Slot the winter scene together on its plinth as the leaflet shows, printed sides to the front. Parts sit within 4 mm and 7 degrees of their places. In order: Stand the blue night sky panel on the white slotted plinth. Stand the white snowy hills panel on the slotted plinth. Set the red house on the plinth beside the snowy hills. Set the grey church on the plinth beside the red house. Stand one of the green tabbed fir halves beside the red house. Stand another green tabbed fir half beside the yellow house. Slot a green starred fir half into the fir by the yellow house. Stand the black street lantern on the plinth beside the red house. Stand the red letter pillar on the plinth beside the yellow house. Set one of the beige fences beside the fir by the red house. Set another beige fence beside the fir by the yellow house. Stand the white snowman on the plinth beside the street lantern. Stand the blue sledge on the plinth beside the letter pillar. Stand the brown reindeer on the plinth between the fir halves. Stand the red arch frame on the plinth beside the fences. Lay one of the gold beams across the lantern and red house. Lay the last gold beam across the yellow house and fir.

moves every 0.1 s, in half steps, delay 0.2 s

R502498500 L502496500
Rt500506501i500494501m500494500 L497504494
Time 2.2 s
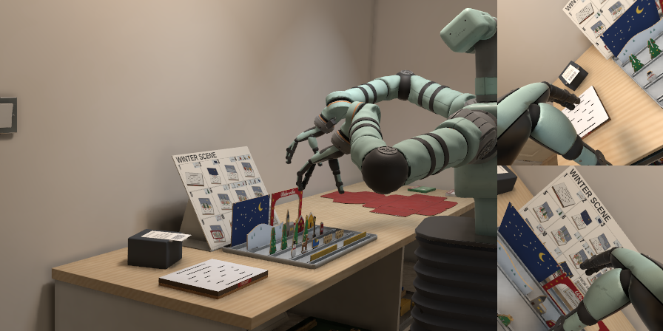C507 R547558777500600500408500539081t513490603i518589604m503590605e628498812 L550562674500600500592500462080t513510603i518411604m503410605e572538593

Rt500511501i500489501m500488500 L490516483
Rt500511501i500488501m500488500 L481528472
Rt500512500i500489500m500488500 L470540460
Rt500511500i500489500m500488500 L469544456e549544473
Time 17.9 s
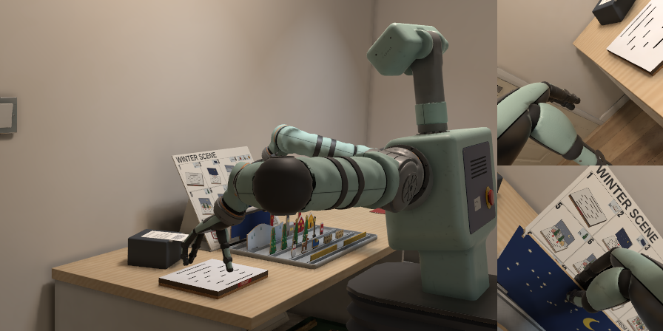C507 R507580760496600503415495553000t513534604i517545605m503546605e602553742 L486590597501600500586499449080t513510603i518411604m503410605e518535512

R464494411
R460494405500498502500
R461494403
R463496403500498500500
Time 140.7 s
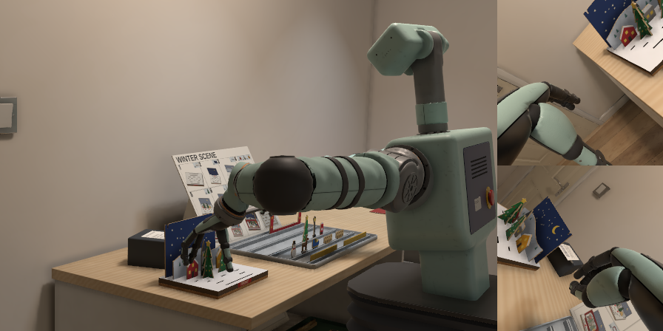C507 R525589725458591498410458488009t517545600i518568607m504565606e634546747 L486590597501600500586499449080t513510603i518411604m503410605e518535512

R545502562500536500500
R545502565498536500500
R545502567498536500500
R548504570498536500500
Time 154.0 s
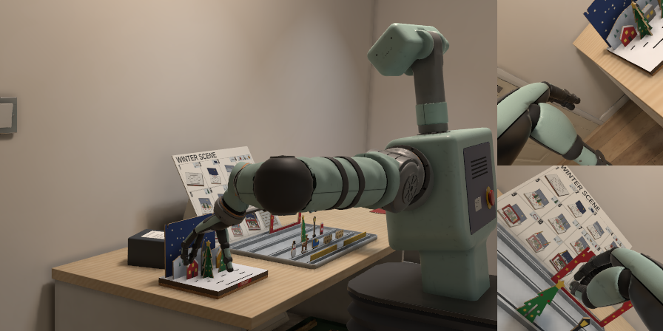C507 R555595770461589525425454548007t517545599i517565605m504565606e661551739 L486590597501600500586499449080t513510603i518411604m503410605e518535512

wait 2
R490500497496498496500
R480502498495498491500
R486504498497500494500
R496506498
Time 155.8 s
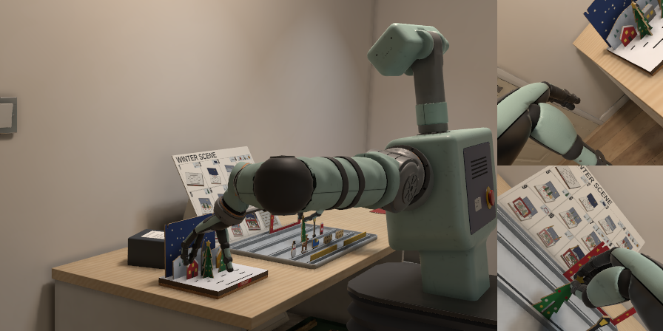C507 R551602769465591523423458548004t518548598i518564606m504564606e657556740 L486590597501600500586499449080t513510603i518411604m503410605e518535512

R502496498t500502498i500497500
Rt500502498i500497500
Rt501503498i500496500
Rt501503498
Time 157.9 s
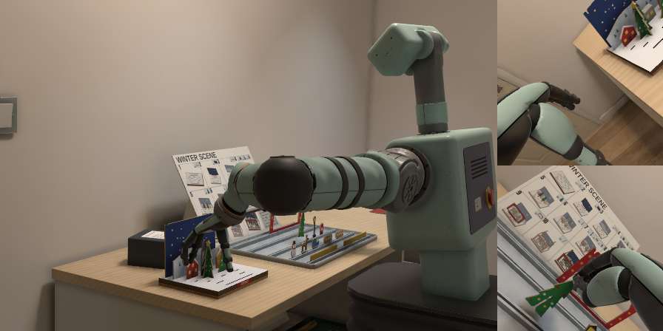C507 R552596770465591523423458548000t518551595i517562606m504561605e657550741 L486590597501600500586499449080t513510603i518411604m503410605e518535512

hold
Rt500502499
R499490494500498500500t500502499
R494478485500496500500
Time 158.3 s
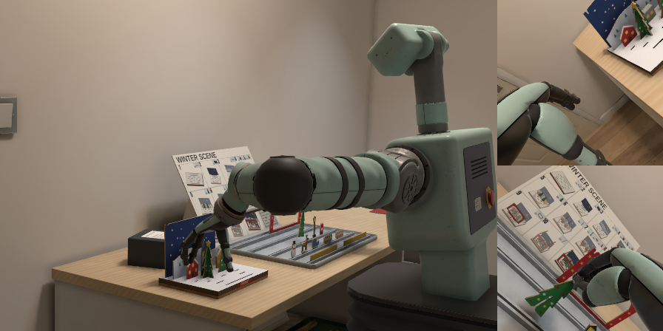C507 R552596770465591523423458548000t518552596i518562606m504561605e657550741 L486590597501600500586499449080t513510603i518411604m503410605e518535512

R483470470500490500500i501499500
R470472446502482500500
R460476429502474500500t500501500e477496509
R456480423502468502500e469494511
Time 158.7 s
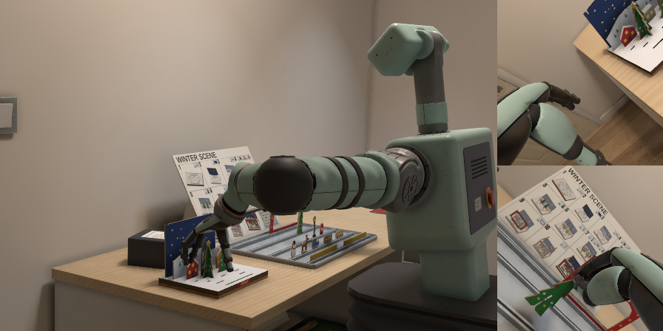C507 R549592765464591521420458544000t518553595i518563606m504561605e655548742 L486590597501600500586499449080t513510603i518411604m503410605e518535512

R456482425502466502500e469496511
R460484431502464502500
R461484435502462502500
R463484437502462502500
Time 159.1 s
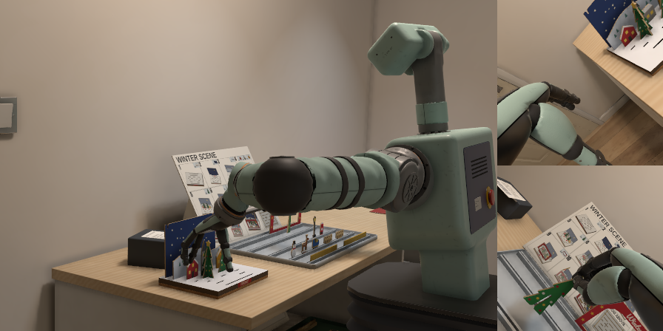C507 R539588748459590513413457523000t518553596i519563606m504561605e649547744 L486590597501600500586499449080t513510603i518411604m503410605e518536512

R462484441502464500500
R464484444502464500500
R464484442502462502500
R464486444502462502500
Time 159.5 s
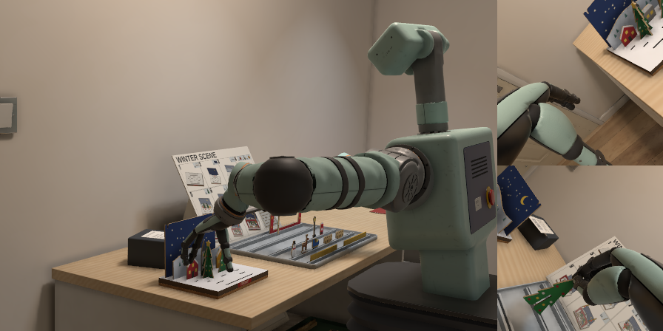C507 R531586736456590505410456501000t518553596i519563606m504561605e643545746 L486590597501600500586499449080t513510603i518411604m503410605e518536512

R464486446502464500500
R464484446502464500500
R462484443504464502500
R462484443504464502500
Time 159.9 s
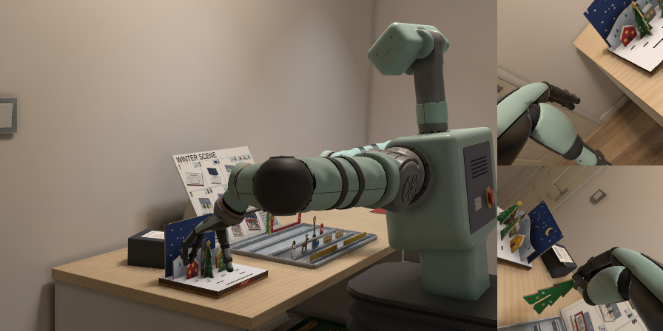C507 R522583723456590493415456472000t518553596i519563606m504561605e628537748 L486590597501600500586499449080t513510603i518411604m503410605e518535512

R462486441502464500500
R461484439502464502500
R457484437502464502500
R455484435502464502500
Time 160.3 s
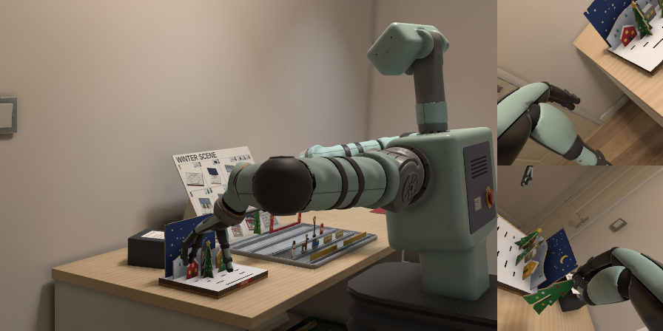C507 R513581710459590483426456449000t518553596i519563606m504561605e616545747 L486590597501600500586499449080t513510603i518411604m503410605e518535512

R454482430502466502500
R450480426504466502500
R452482426504468500500
R458486431502476500500
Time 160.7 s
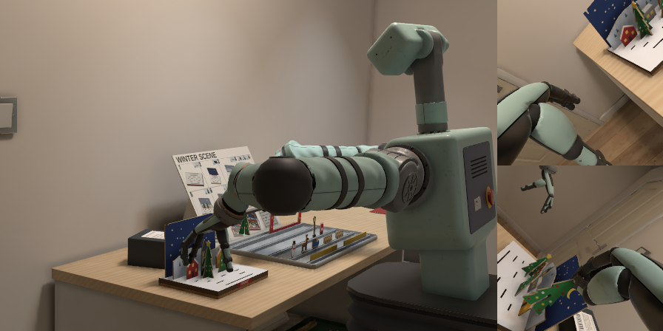C507 R502578695464589474443456430000t518553596i519563606m504561605e597551741 L486591597501600500586499449080t513510603i518411604m503410605e518535512

R466494444502484502500e439500467
R480504465502490502500
R492508483500496500500
R499504494
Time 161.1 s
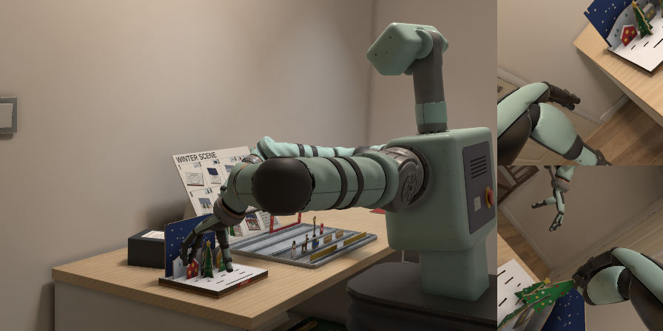C507 R493576681468590470457458420000t518553596i519563606m504561605e584552734 L486591597501600500586499449080t513510603i518411604m503410605e518535512

hold
hold
hold
R502496500
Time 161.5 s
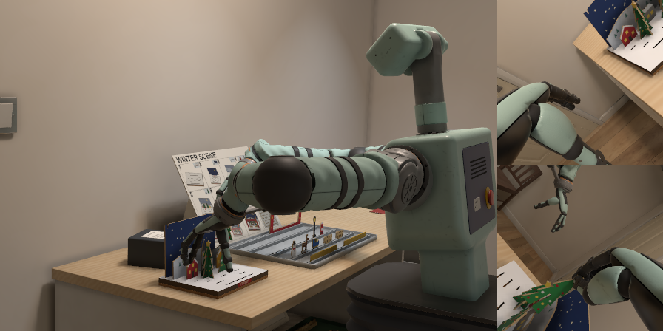C507 R492578679469590469457458420000t518553596i519563606m504561605e583552733 L486591597501600500586499449080t513510603i518411604m503410605e518535512

hold
R504496502
hold
hold
hold
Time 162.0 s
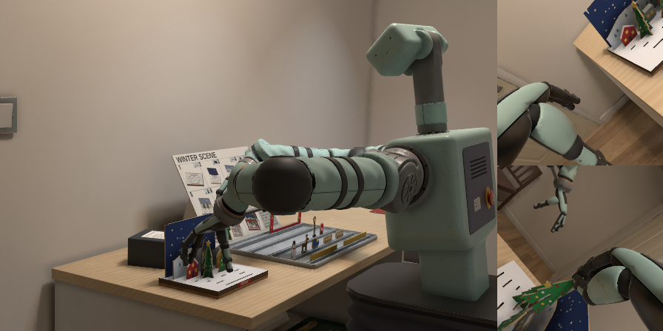C507 R492577679469590469457458420000t518553596i519563606m504561605e583552733 L486591597501600500586499449080t513510603i518411604m503410605e518535512

R504500500502504504500
R504502498503506506500
R506500499503506506500
R506500501501508506500
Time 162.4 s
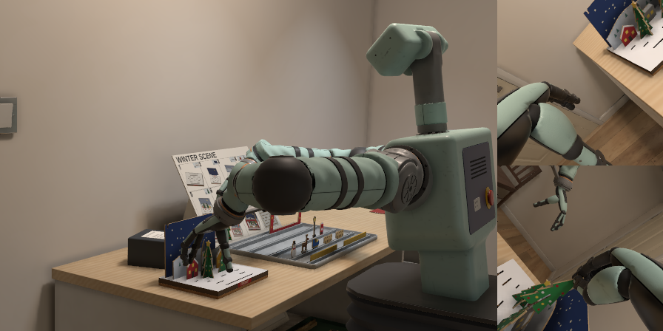C507 R492578679466589471457458421000t518553596i519563606m504561605e584553734 L486591597501600500586499449080t513510603i518411604m503410605e518535512

R504500500502506504500
R504502500502504504500
R504508500
R502514500
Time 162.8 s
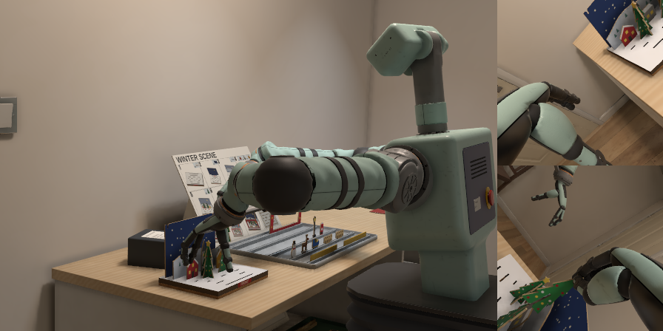C507 R492579680461588474455457422000t518553596i519563606m504561605e586553735 L486591597501600500586499449080t513510603i518411604m503410605e518535512

R502522500
R502530500
R502528498
R504522498
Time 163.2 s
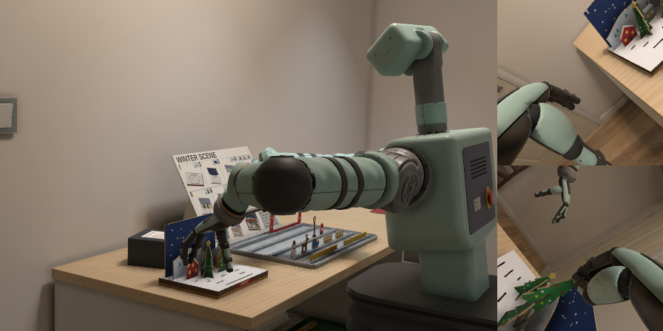C507 R492584680461588474455457422000t518553596i519563606m504561605e587556734 L486591597501600500586499449080t513510603i518411604m503410605e518535512

R504516500
R502510500
R502510500
R504510500
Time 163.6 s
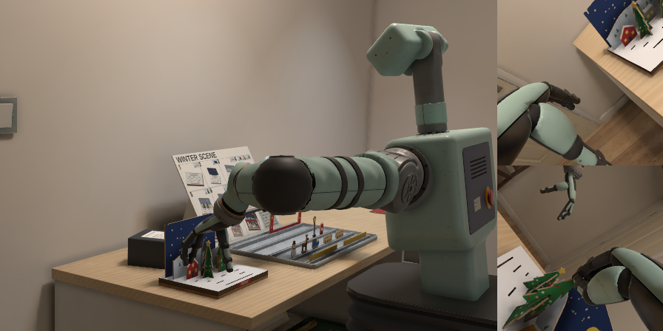C507 R492589679461588474455457422000t518553596i519563606m504561605e587559734 L486591597501600500586499449080t513510603i518411604m503410605e518535512

hold
R502498500
hold
hold
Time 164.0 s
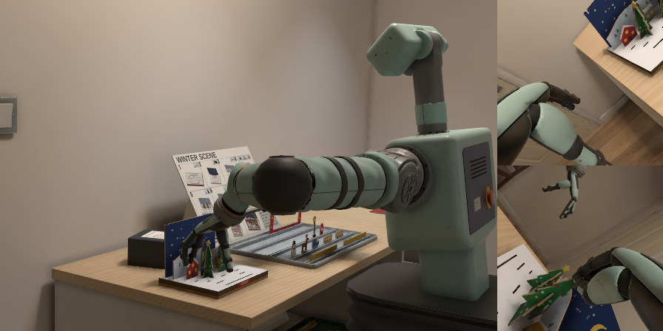C507 R492590680461588474455457422000t518553596i519563606m504561605e587560733 L486591597501600500586499449080t513510603i518411604m503410605e518535512

R502506500
R502518500502500500500
R502522500
R502520500
R502516500
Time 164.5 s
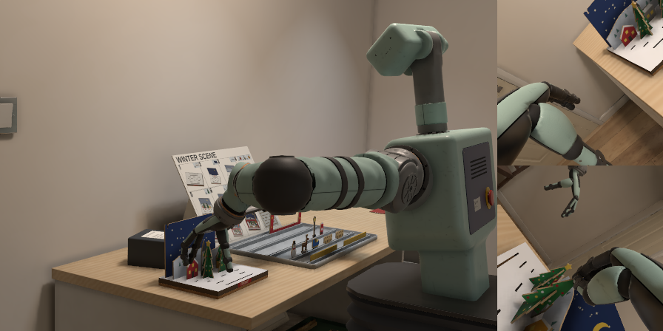C507 R492593680461588475455458422000t518553596i519563606m504561605e587562733 L486591597501600500586499449080t513510603i518411604m503410605e518535512

R502512500
R502508500
R504504500e498500498
R504500500e500498500
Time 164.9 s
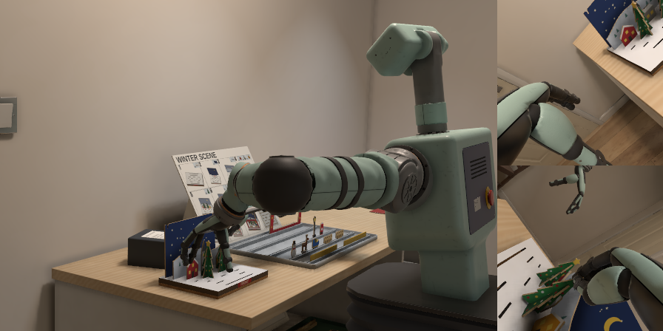C507 R492597680461589475455458422000t518553596i519563606m504561605e587565732 L486591597501600500586499449080t513510603i518411604m503410605e518535512

Re498500498
hold
R502498500
Rt500495504i499502500m500502500
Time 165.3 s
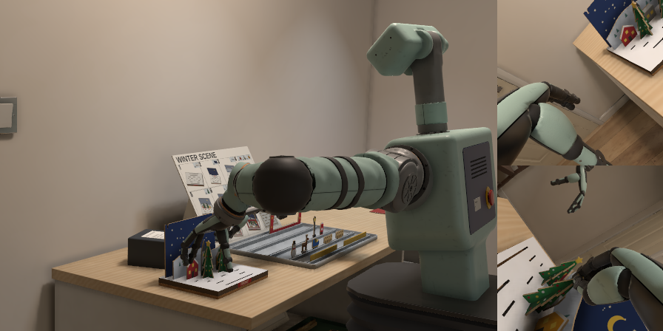C507 R492598680461589475455458422000t518553596i519563606m504561605e587564732 L486591597501600500586499449080t513510603i518411604m503410605e518535512

Rt501494504
Rt501494504
Rt500496502i499502500m500502500
Rt500497501i500502500m500502500
hold
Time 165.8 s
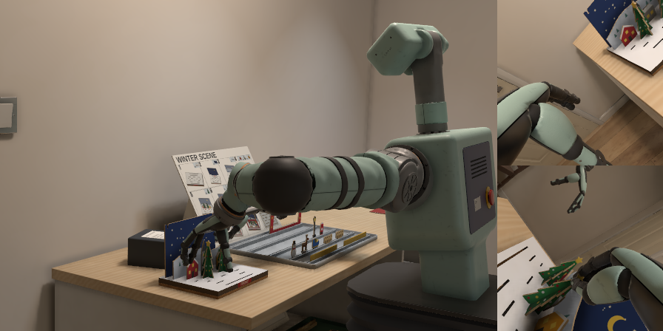C507 R492598680461589475455458422002t519549598i518564606m504563606e587564732 L486591597501600500586499449080t513510603i518411604m503410605e518535512

Rt499498501m500501500
Rt499498501i500501500m500501500
hold
hold
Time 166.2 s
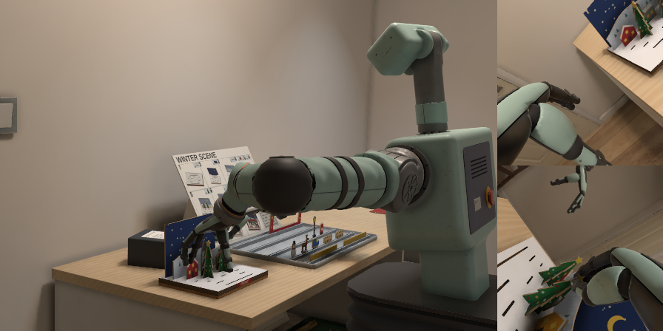C507 R492598680461589475455458422004t518549598i518566606m503565606e587564732 L486591597501600500586499449080t513510603i518411604m503410605e518535512

R502480500
R502464500
R502462498
R504468498t500499501
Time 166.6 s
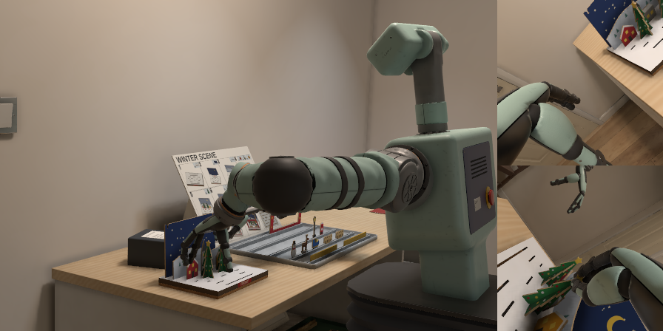C507 R492596680461589475454458422006t518548599i518567606m503565606e587562732 L486591597501600500586499449080t513510603i518411604m503410605e518535512

R504480500
Rt499499500
R502496500t499499500
hold
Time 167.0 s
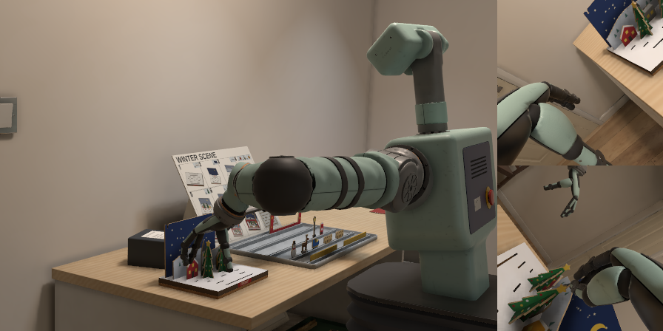C507 R492591680461589475454458422007t518547600i518567606m503565606e587560733 L486591597501600500586499449080t513510603i518411604m503410605e518535512

Rt500499500 B499501500
B493506499
B481516497
B471525496
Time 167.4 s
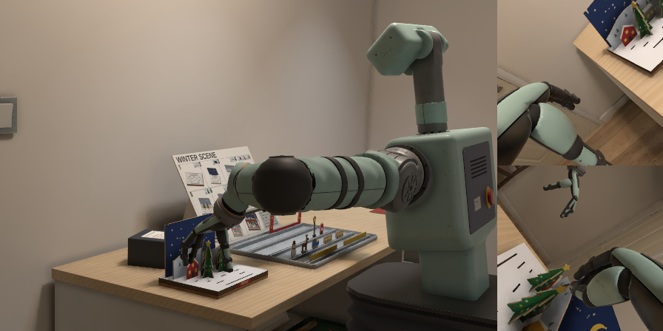C507 R492591679461589475454457422008t517546600i518567606m503565606e587560732 L486591597501600500586499449080t513510603i518411604m503410605e518535510

R508488485502500502500 B466529496
R503492488 B468528496
B475522497
B487511498
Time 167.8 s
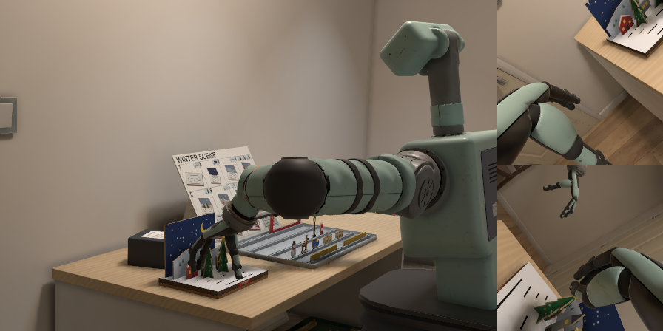C507 R500590661460588476454458422008t517545599i518567606m503565606e595560715 L493590579500600500585500448080t513510603i518411604m503410605e523535494

hold
hold
L501498506500500500500
hold
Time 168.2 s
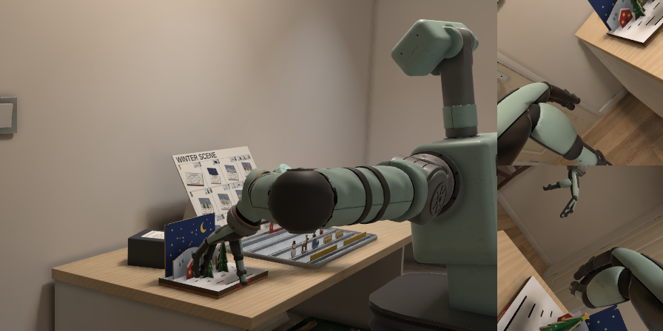C507 R500591660460588475453457423008t517545599i518567606m503565606e597561711 L493591578501600500585499447080t513510603i518411604m503410605e523536491

hold
hold
hold
hold
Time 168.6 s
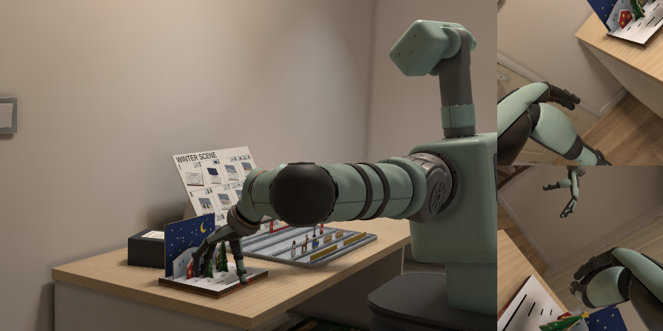C507 R501590659460588476454457422008t517545599i518567606m503565606e596560711 L493590576501600501585500448080t513510603i518411604m503410605e524535491

hold
hold
Re499522492
Re500548480
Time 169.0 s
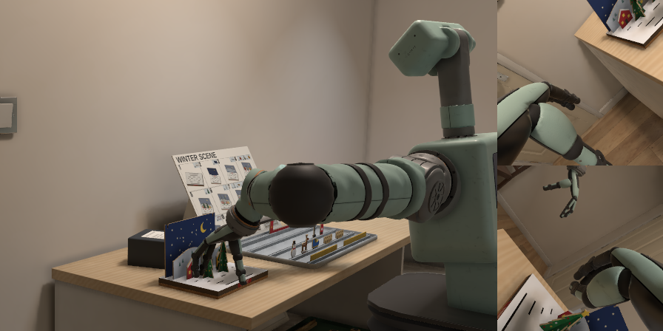C507 R500591659460588475453457422008t517545599i518567606m503565606e596560711 L493591577501600500585499448080t513510603i518411604m503410605e524535491

Re501560472
R502498500e498562466
Re497562459
Re496548463
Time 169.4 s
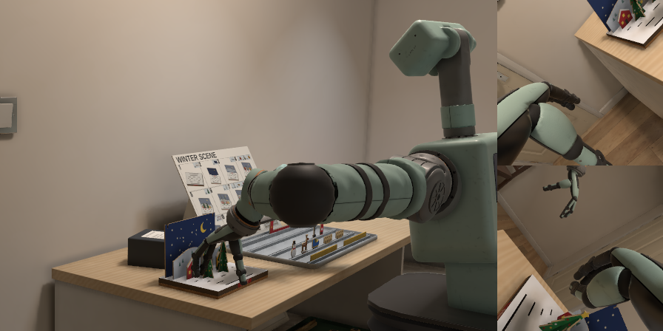C507 R500590659460588475454457422008t517545599i518567606m503565606e597572706 L493591577501600500585499448080t513510603i518411604m503410605e523535491

hold
R504498500
hold
hold
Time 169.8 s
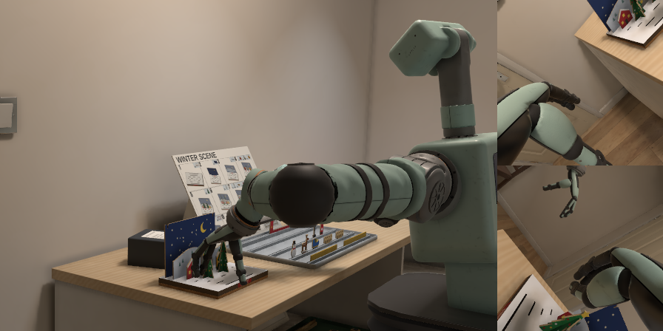C507 R501591659460588475453457422008t517545599i518567606m503565606e596578701 L493591577501600500585500448080t513510603i518411604m503410605e523535491

R510496517500504500500
R522496539498508500500
R533498562496512500500
R543500579494518499500
R549502586492522499500
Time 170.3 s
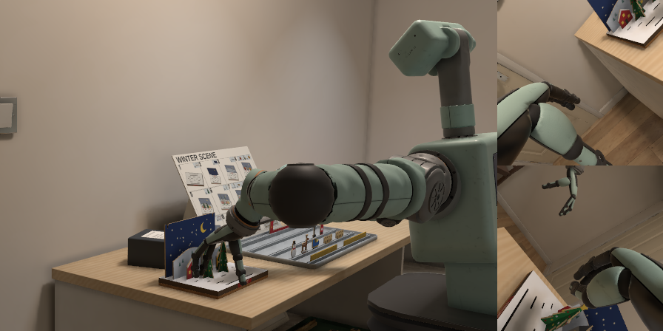C507 R502590663459588476451457424008t517545599i518567606m503565606e600578703 L493591577501600500585499447080t513510603i518411604m503410605e523535491

R549502586492524499500
R547502586492526497500
R547502586492530497500
R547500586490532499500
